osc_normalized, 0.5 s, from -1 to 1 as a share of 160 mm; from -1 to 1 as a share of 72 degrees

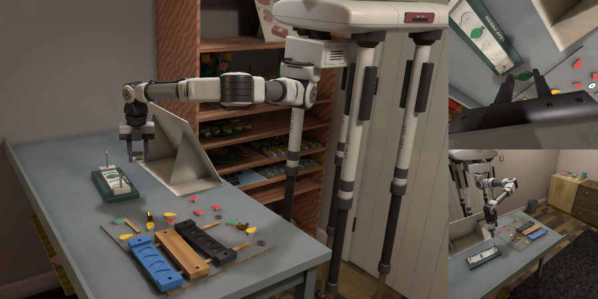R 756 -159 143, -1 0 -100, -94 34 1, 38. Base. Camera 1135 1133 677, -45 -82 -35, -88 47 3

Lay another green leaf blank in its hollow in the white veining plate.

[0.258, -0.638, -0.064, 0.001, 0.000, 0.150, 0.38, 0.000, 0.000, 0.000]
